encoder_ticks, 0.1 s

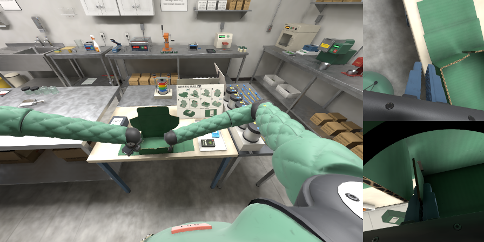R joints 69 38 -106 113 17 -78 -74, 729 -121 45, 67 -13 -73, 19 98 0, 2. L joints 95 36 -127 123 57 -74 -34, 623 154 108, 26 22 -94, 75 -66 5, 9. Torso joints 805. Base. Camera 143 -23 768, 69 -20 -69, -27 -96 0
2829,2484,840,3331,2240,1160,1202,2,3123,2456,608,3446,2697,1208,1659,9,805,0,0,2048

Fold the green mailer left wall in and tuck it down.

2826,2483,840,3325,2250,1167,1199,0,3072,2512,607,3485,2504,1144,1535,7,805,0,0,2048
